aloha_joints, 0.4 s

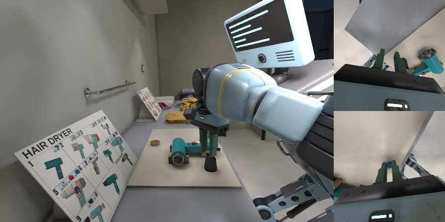R joints 129 51 -95 131 -89 86 -50, 397 -193 40, 0 1 -100, -77 -64 -1, 14. L joints 148 59 -92 120 -70 100 104, 426 270 184, 0 0 -100, 67 -74 0, 27. Torso joints 295. Base. Camera 441 748 424, 21 -95 -23, -98 -21 -5
[2.579, 1.037, -1.597, 2.090, -1.215, 1.747, 1.819, 0.24, 2.245, 0.890, -1.663, 2.290, -1.552, 1.503, -0.865, 0.13, 0.295, 0.000, 0.000, 0.000]

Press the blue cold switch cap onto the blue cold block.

[2.585, 1.037, -1.594, 2.088, -1.211, 1.751, 1.820, 0.24, 2.323, 0.634, -1.593, 2.053, -1.423, 1.564, -1.229, 0.06, 0.293, 0.000, 0.000, 0.000]
